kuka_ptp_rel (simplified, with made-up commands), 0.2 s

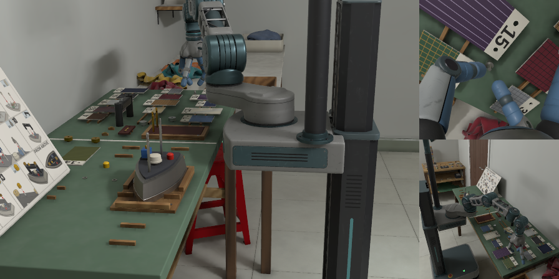R joints 35 35 55 51 0 74 -61, 375 -584 60, 0 0 -100, 99 -16 0, 19, tips 0 -19 157, 124 0 138, 0 19 157, -124 0 138. Torso joints 582. Base. Camera -12 1470 493, 15 -94 -31, -99 -15 -2

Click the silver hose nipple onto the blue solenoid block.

PTP_REL {A1 -0.91, A2 1.27, A3 1.05, A4 1.87, A5 -0.93, A6 -3.26, A7 -0.09}
GRIP(19.1)
